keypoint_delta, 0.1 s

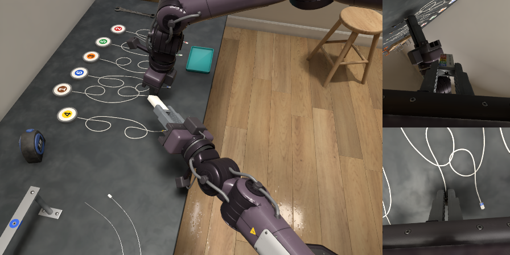R -89 628 609, -22 97 5, 33 2 94, 5. L -44 517 446, -55 6 83, -70 -57 -43, 25. Camera 649, 3 79 61, 100 -4 0

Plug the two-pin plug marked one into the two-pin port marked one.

R498491501505501502507502491 L500500500517514510483486489
